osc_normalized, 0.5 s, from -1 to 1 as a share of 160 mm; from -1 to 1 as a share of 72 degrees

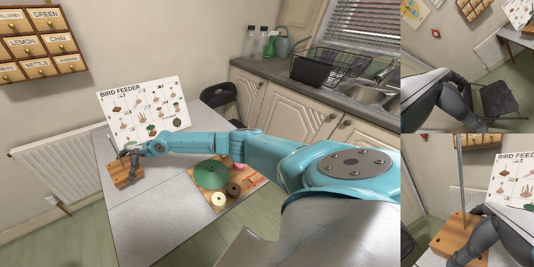R 633 -132 835, 6 66 -75, 100 -9 0, 96, tips 15 -13 122, 21 110 122, 4 109 125. L 328 463 1136, 0 0 -100, -100 0 0, 96, tips 15 12 123, 21 -106 124, 4 -106 125. Base. Head -45 41. Camera 130 -60 1368, 54 -54 -65, -70 -71 0

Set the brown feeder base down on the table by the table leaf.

[-0.525, -0.275, -0.106, 0.002, 0.004, 0.166, -0.92, 0.000, -0.007, 0.000, 0.001, -0.009, 0.001, 0.000, 0.000, 0.000, 0.000, 0.000, 0.000, 0.000, 0.000, 0.000, -1.00, 0.000, 0.000, 0.000, 0.000, 0.000, 0.000, 0.000, 0.000, 0.000, 0.000, 0.000, 0.000, 0.000, 0.000]
